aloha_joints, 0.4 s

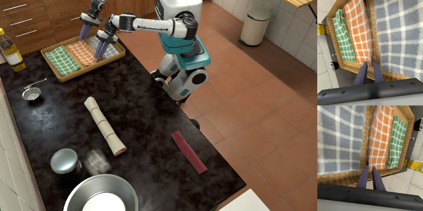R joints 82 54 -97 94 -113 43 -62, 626 -250 795, 56 22 -80, 74 29 60, 17. L joints 99 -9 -119 82 68 -77 29, 540 -31 796, 56 22 -79, -74 -29 -61, 20. Torso joints 276. Base. Camera 486 1357 1897, -16 -62 -77, -97 24 0
[1.731, -0.158, -2.078, 1.429, 1.190, -1.343, 0.514, 0.16, 1.428, 0.946, -1.685, 1.635, -1.966, 0.747, -1.078, 0.13, 0.276, 0.000, 0.000, 0.000]

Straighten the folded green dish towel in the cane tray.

[1.728, -0.125, -2.045, 1.432, 1.232, -1.322, 0.462, 0.16, 1.451, 0.927, -1.689, 1.619, -1.913, 0.811, -1.109, 0.15, 0.276, 0.000, 0.000, 0.000]
